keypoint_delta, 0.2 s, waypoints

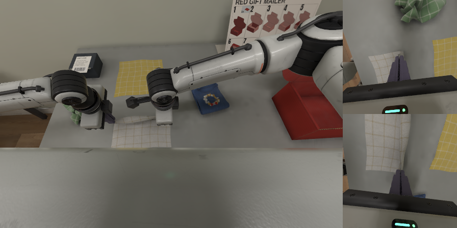R -25 496 257, -1 98 22, -6 -22 97, 2. L -239 493 236, -7 98 17, -6 -17 98, 2. Base. Head 0 62. Camera 566, 0 88 47, 100 0 0

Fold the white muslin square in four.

R501506481500498516500498506 L502506482499498501498498510 B500500500 E500500
